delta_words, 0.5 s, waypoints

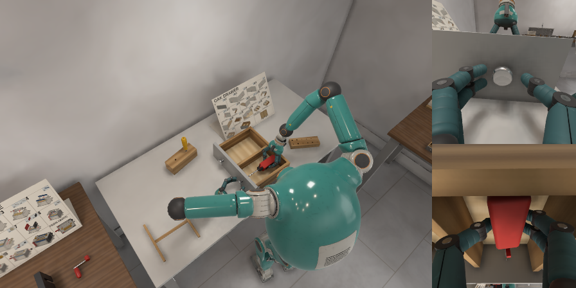R 276 1335 868, -32 92 -24, 63 2 -77, 35, tips 0 -22 142, 12 30 147, -12 30 148. L 100 1335 724, 78 2 63, 63 -1 -78, 50, tips 0 34 145, 12 -33 147, -12 -33 147. Base. Camera 1403, -1 80 60, 100 2 0

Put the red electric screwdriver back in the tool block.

R up 1 tipaway 0 close 15t500538478i500461482m500460482 L left 27 up 27 near 20 tipaway 13 cw 5 tipleft 6 open 1t500501500i500500500m500499500 B500500500
